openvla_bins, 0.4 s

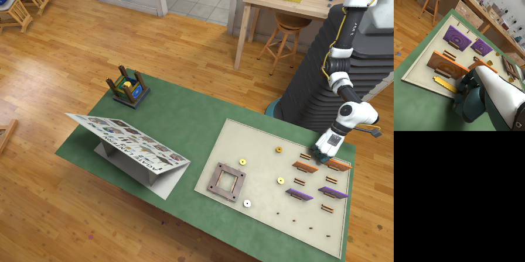R 539 108 844, 4 47 88, -57 74 -37, 1, tips 18 34 106, 19 57 108, 7 44 67, -10 40 60, -21 40 54. Base. Camera 823, -4 -47 -88

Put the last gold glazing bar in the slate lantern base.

126 126 126 128 128 128 0 128 129 128 128 127 128 128 128 126 128 129 126 128 129 127 128 128 128
